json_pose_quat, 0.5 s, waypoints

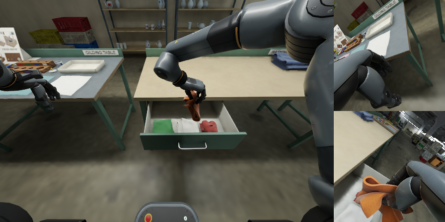R 558 -135 897, 9 -20 -98, 0 -98 20, 7, tips 14 33 124, 24 55 126, 6 58 125, -13 51 120. L 480 469 940, 0 1 -100, -90 -44 -1, 54, tips 17 -11 124, 27 -82 125, 6 -82 125, -16 -82 121. Base. Head 0 45. Camera 132 0 1237, 71 0 -71, 0 -100 0
{"right": {"position": [0.558, -0.135, 0.897], "rotation": [0.100, 0.994, 0.003, 0.043], "gripper": 0.007, "thumb": [0.014, 0.033, 0.124], "index": [0.024, 0.055, 0.126], "middle": [0.006, 0.058, 0.125], "ring": [-0.013, 0.051, 0.120]}, "left": {"position": [0.480, 0.469, 0.940], "rotation": [0.004, -0.848, 0.529, 0.000], "gripper": 0.054, "thumb": [0.017, -0.011, 0.124], "index": [0.027, -0.082, 0.125], "middle": [0.006, -0.082, 0.125], "ring": [-0.016, -0.082, 0.121]}, "base": [0.000, 0.000, 0.000], "head": [0.002, 0.787]}

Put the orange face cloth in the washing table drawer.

{"right": {"position": [0.568, -0.175, 0.799], "rotation": [0.121, 0.992, 0.005, 0.044], "gripper": 0.000, "thumb": [0.021, 0.073, 0.105], "index": [0.022, 0.029, 0.114], "middle": [0.006, 0.047, 0.120], "ring": [-0.013, 0.050, 0.119]}, "left": {"position": [0.480, 0.470, 0.940], "middle": [0.006, -0.083, 0.125], "ring": [-0.015, -0.082, 0.121]}}
